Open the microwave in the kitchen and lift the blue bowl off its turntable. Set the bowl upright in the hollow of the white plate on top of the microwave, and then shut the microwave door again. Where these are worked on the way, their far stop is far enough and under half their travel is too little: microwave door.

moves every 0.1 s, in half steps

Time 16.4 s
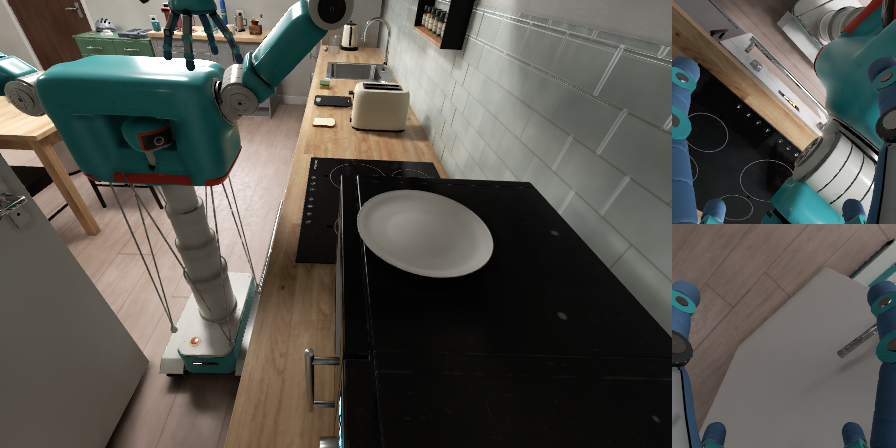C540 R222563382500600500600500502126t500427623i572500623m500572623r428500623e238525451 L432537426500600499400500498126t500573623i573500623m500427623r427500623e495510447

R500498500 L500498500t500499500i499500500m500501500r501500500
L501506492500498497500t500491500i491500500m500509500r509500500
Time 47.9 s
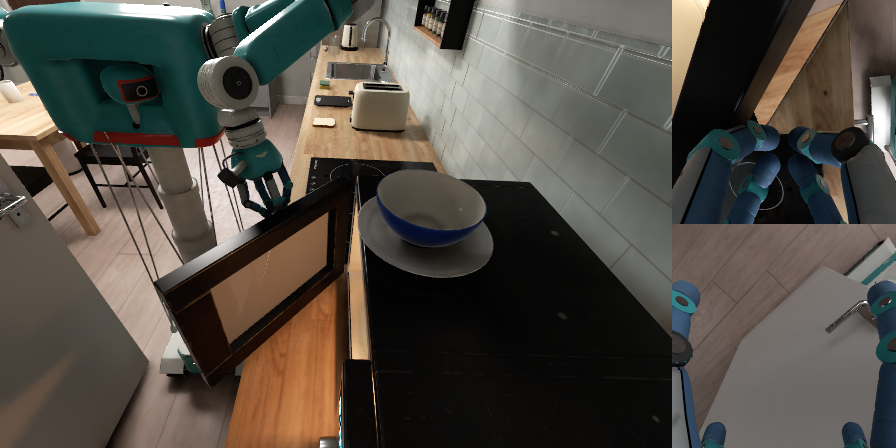C540 R222532382500600500600500502126t500427623i572500623m500572623r428500623e244488451 L478584357529595489422516440013t500513623i513500624m500487623r487500623e502506420

L534500403491498466500i500500499
L541500410492500465500i500500499e449506431
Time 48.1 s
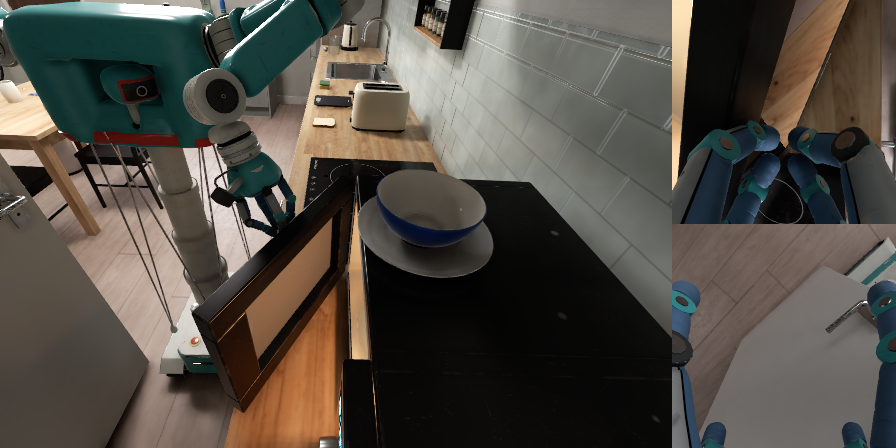C540 R222532382500600500600500502126t500427623i572500623m500572623r428500623e244488451 L482584347540590486425524438013t500513623i513500623m500487623r487500623e497507412

L544498418494500467500e451508439
L545498425495498471500e456514448
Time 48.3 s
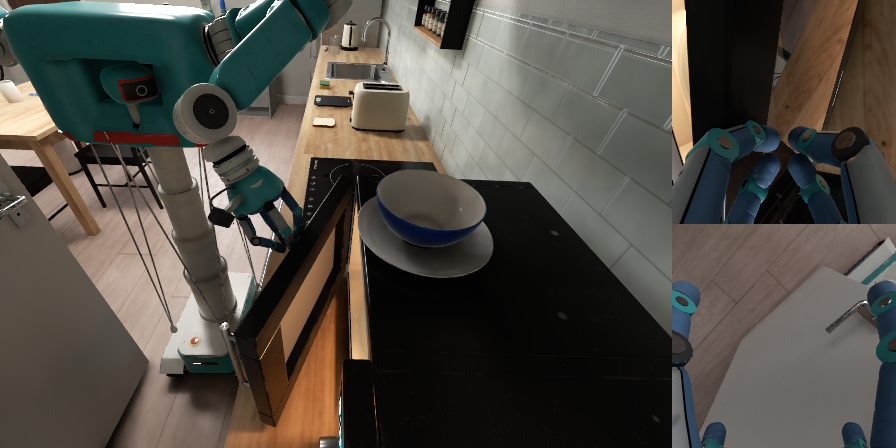C540 R222532382500600500600500502126t500427623i572500623m500572623r428500623e244488451 L487584338551585485429532438013t500513623i513500623m500487623r487500623e491508405

L544500436495498475500e462520456
L541500446497500477500
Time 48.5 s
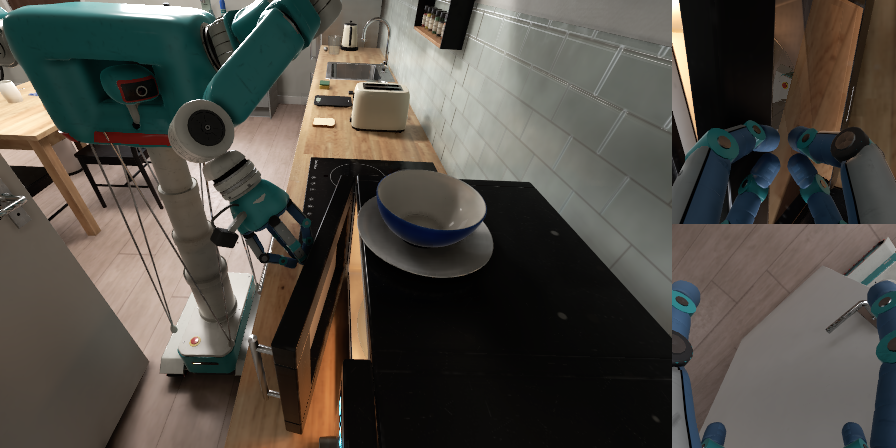C540 R222532382500600500600500502126t500427623i572500623m500572623r428500623e244488451 L492584331558580485432537437013t500513623i513500623m500487623r487500623e487510400

L538498454496500480500
L536498458496498483500
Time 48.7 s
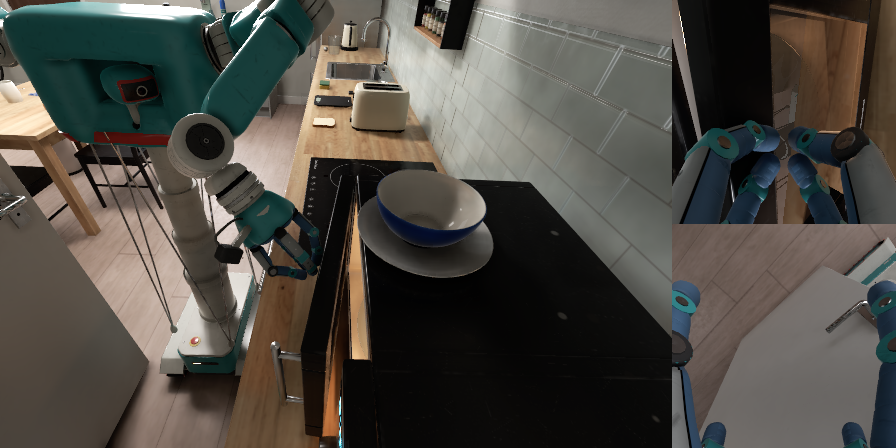C540 R222532382500600500600500502126t500427623i572500623m500572623r428500623e244488451 L496584326564575484435541436013t500513623i513500623m500487623r487500623e484512397

L532500464497498484500
L529500469497500484500
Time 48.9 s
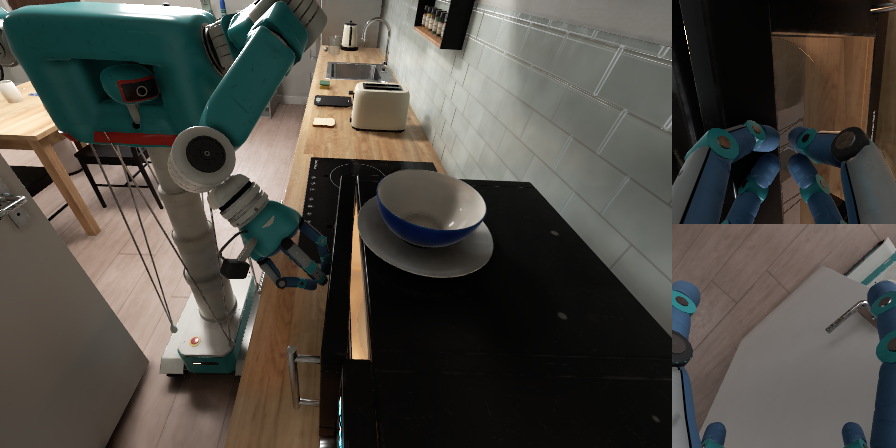C540 R222532382500600500600500502126t500427623i572500623m500572623r428500623e244488451 L500584322568571484438545435012t500513623i513500623m500487623r487500623e481515394

L527498473499500486500
L529496485
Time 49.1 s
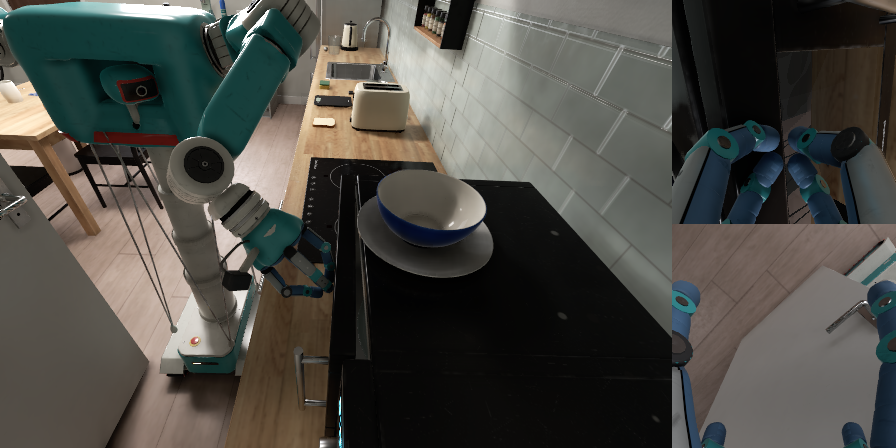C540 R222532382500600500600500502126t500427623i572500623m500572623r428500623e244488451 L502584320572568484441548435009t500513623i513500623m500491622r487500623e479517392

L530496496
L534498501m500494502
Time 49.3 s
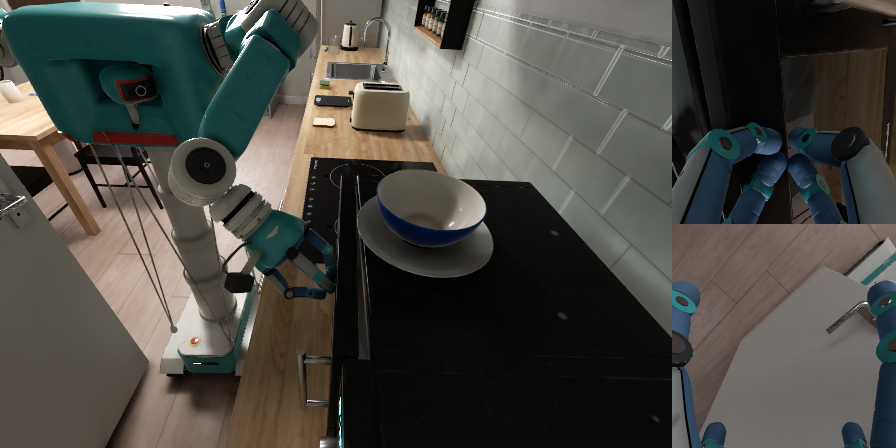C540 R222533382500600500600500502126t500427623i572500623m500572623r428500623e244488451 L503584319572568484440548435006t500513623i511500622m500494620r487500623e479517392

L535500502m500491503
L537500504i503500502m500489504
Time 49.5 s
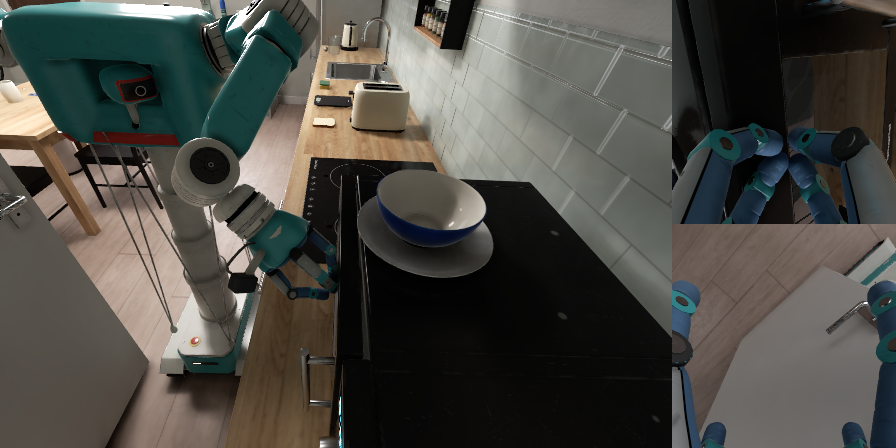C540 R222533382500600500600500502126t500427623i572500623m500572623r428500623e244488451 L504584319572568484441548435005t500513623i510500621m500495619r487500623e479518392

Li504500502m500487505
Li505500503m500485506
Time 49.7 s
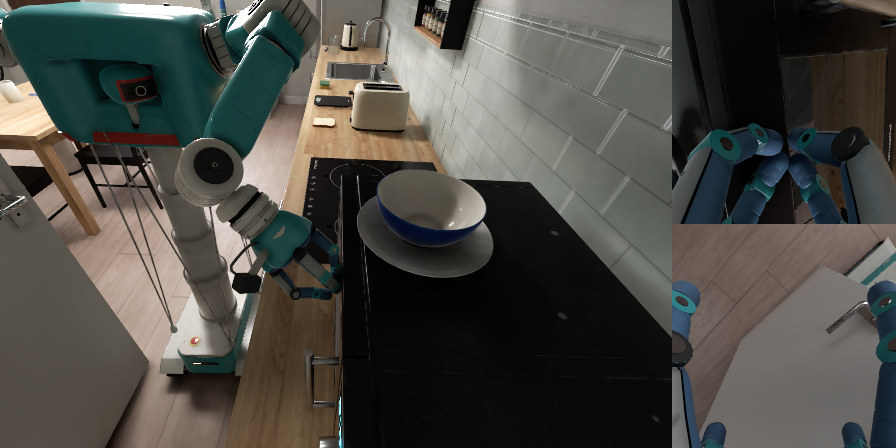C540 R222533382500600500600500502126t500427623i572500623m500572623r428500623e244488451 L505584319572568484441548435005t500513623i510500622m500494620r487500623e480518392

Lm500483507
Li506500503m500482507
Lm500481507
L521500504t500504500i511500503m500475507r496500500
L501500504t500512500i521500502m500464505r487500500
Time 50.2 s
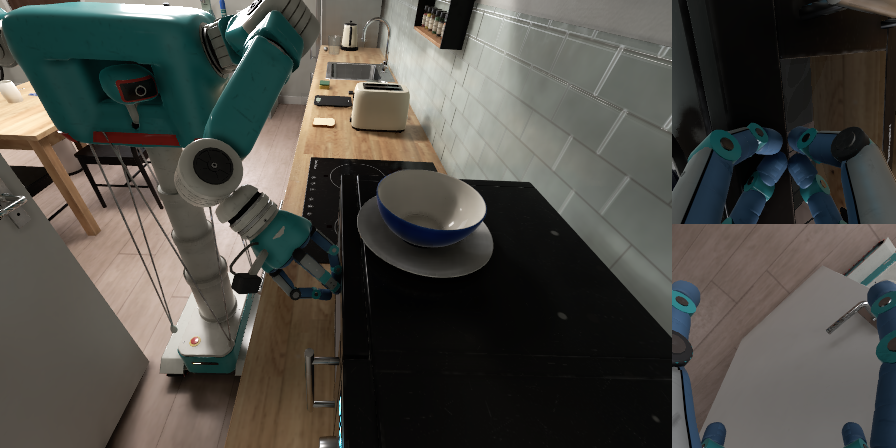C540 R222533382500600500600500502126t500427623i572500623m500572623r428500623e244488451 L505584319572568484441548435007t500514623i512500622m500493621r486500623e480518392

L477500506t500518500i531500501m500454502r482500500
L447498507i523500499m500455499
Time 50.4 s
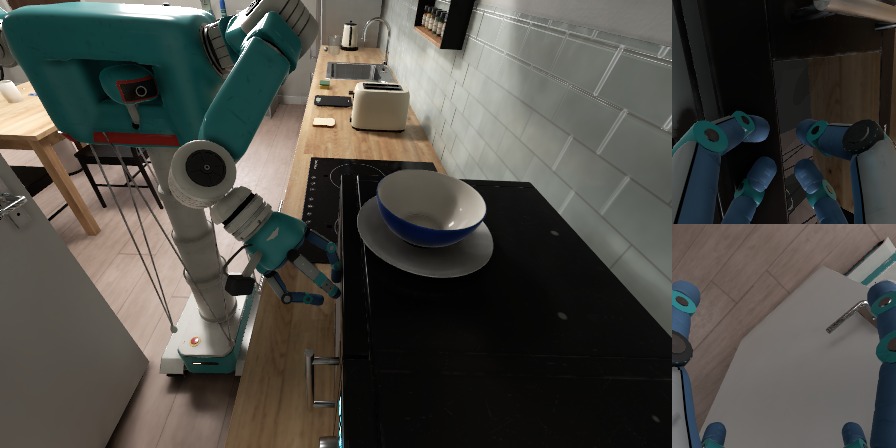C540 R222532382500600500600500502126t500427623i572500623m500572623r428500623e244488451 L502584319572568484441548435033t500523623i527500624m500477623r478500623e478518391

L425498506i507500499m500463497
L417496503i497500499m500491498
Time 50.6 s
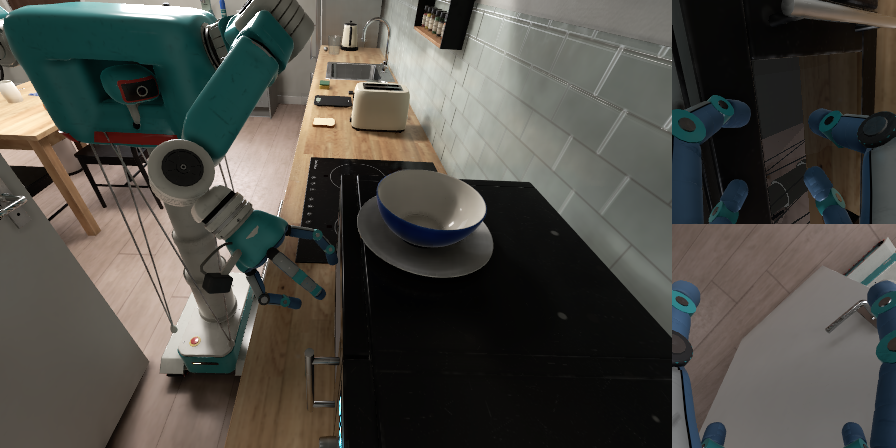C540 R223532382500600500600500502126t500427623i572500623m500572623r428500623e244488451 L494584319572568484441548435068t500531623i537500623m500449623r470500623e475517390

L423496500m500514501
L439498501i496500500m500521502
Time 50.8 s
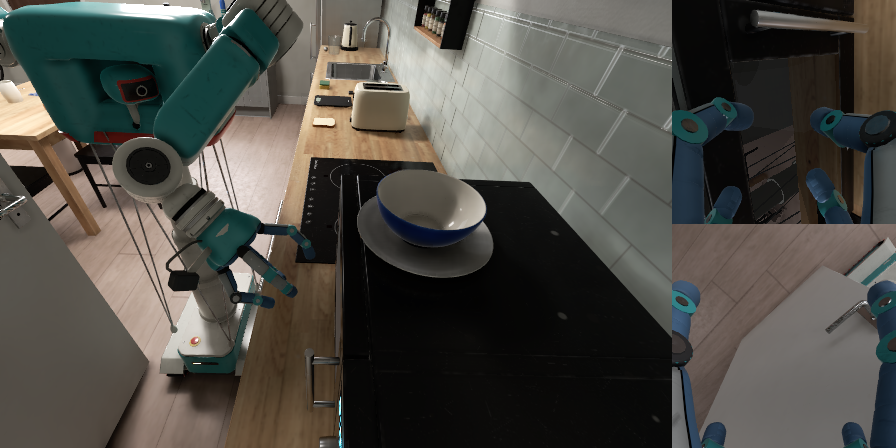C540 R222532382500600500600500502126t500427623i572500623m500572623r428500623e244488451 L486584319572568484441548435068t500532623i534500623m500450622r469500623e472517388

L458500503m500518501
L480498504
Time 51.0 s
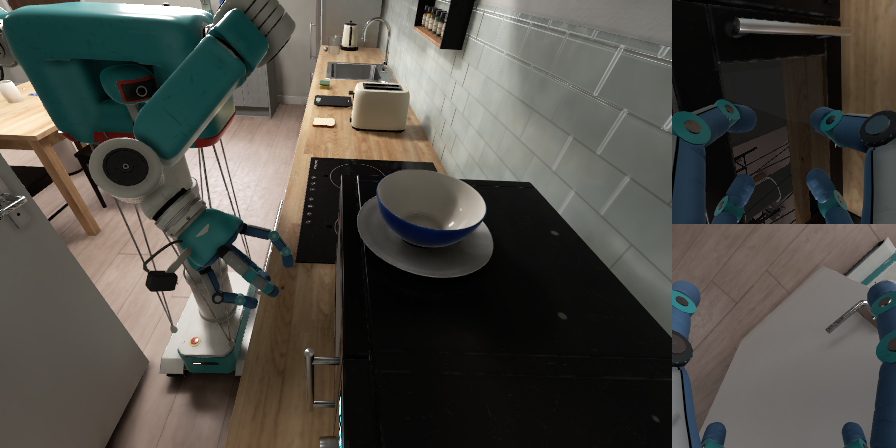C540 R222532382500600500600500502126t500427623i572500623m500572623r428500623e244488451 L481584319572568484441548435055t500532623i532500623m500463624r469500623e469517387

L493496503
hold
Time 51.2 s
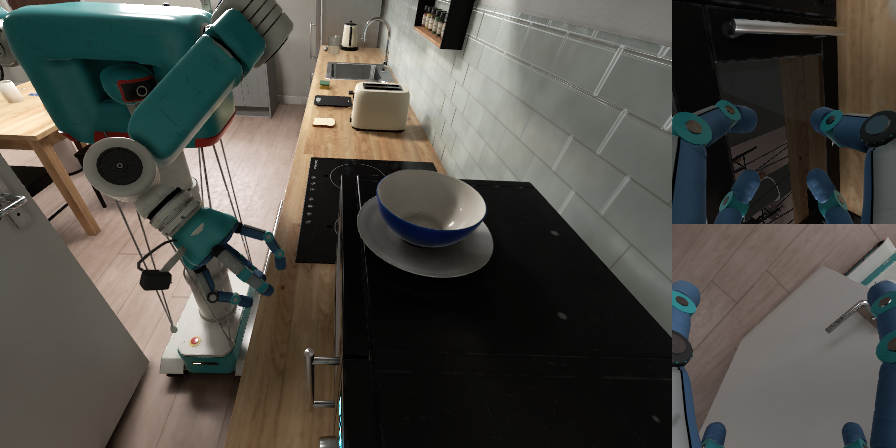C540 R222532382500600500600500502126t500427623i572500623m500572623r428500623e244488451 L480584319572568484441547435051t500532623i532500623m500467623r469500623e469517387

hold
hold
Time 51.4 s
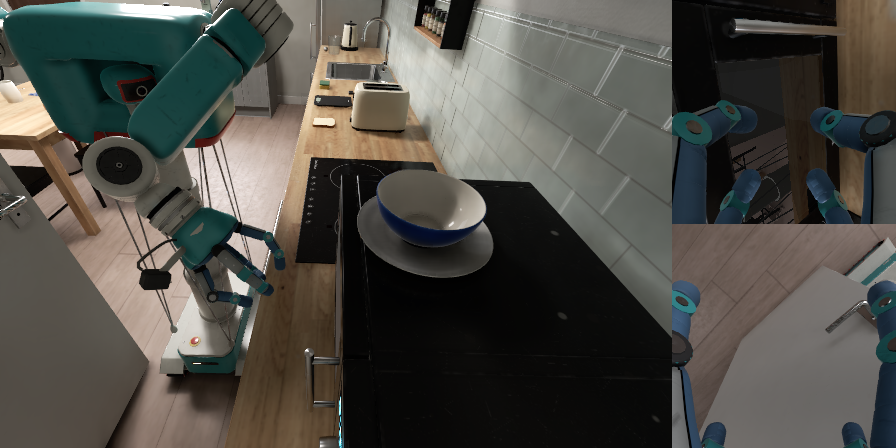C540 R222532382500600500600500502126t500427623i572500623m500572623r428500623e244488451 L480584319572568484441547435050t500532623i532500623m500468623r469500623e469517387

hold
hold
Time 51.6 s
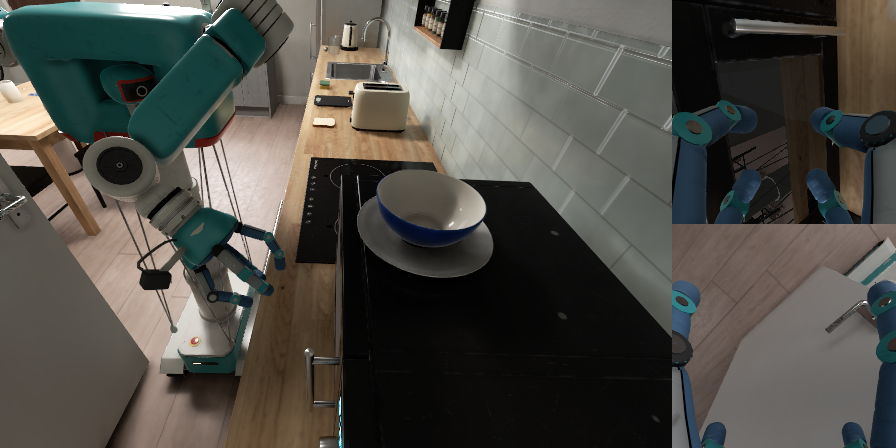C540 R222532382500600500600500502126t500427623i572500623m500572623r428500623e244488451 L480584319572568484441547435050t500532623i532500623m500468623r469500623e469517387

hold
hold
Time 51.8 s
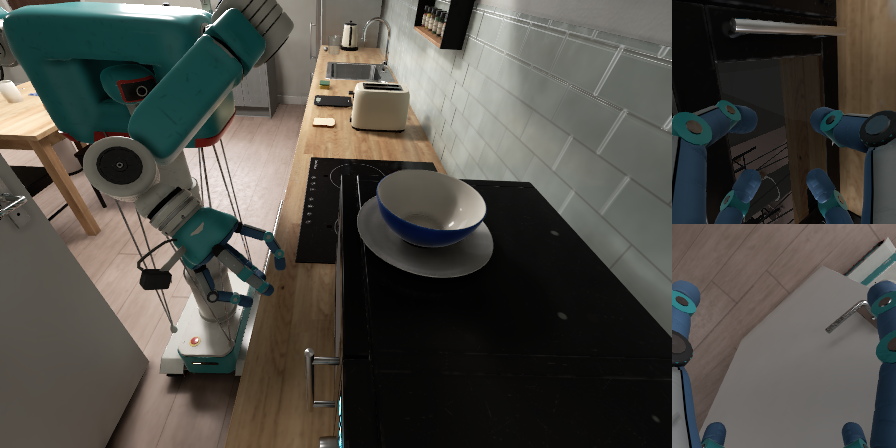C540 R222532382500600500600500502126t500427623i572500623m500572623r428500623e244488451 L480584319572568484441547435050t500532623i532500623m500468623r469500623e469517387

hold
hold
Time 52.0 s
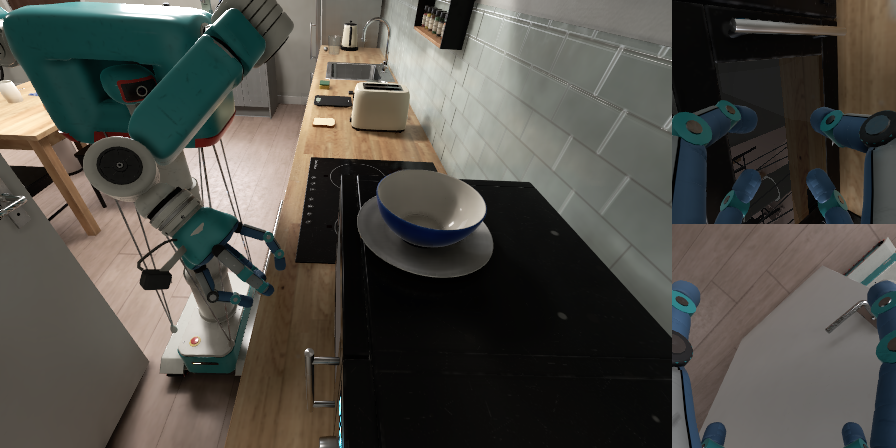C540 R222532382500600500600500502126t500427623i572500623m500572623r428500623e244488451 L480584319572568484441547435050t500532623i532500623m500468623r469500623e469517387

done
